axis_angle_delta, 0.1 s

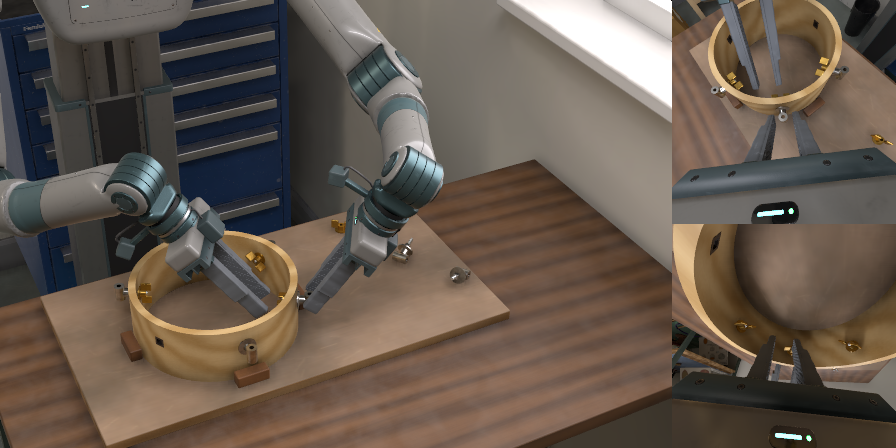R 676 43 92, 28 58 -77, -91 41 -2, 32. L 692 128 86, -24 -47 -85, -90 44 0, 32. Camera 1919 -360 1152, -75 32 -58, 39 92 1

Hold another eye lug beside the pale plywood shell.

right position: -0.4 -0.4 1.6; rotation: -0.26 -0.54 0.80 12.1
left position: -0.3 1.6 3.6; rotation: 0.75 0.26 0.60 9.7
